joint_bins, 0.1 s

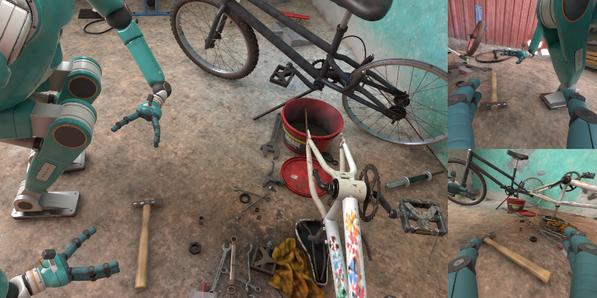R joints 11 35 -21 47 12 82 91, 234 -366 156, 88 47 -9, 47 -87 15, 126, tips 0 -75 146, 12 74 147, -12 74 147. L joints 63 43 -65 69 -34 64 142, 320 27 194, -41 -90 -13, -91 39 13, 126, tips 0 75 145, 12 -74 147, -12 -74 147. Torso joints 32. Camera 431 -850 1002, 15 69 -71, 99 -16 6

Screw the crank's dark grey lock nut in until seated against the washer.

125 130 129 140 133 119 134 229 128 132 128 128 124 128 128 124 128 128 128 128 128 128 128 128 255 128 128 128 128 128 128 128 128 128 128
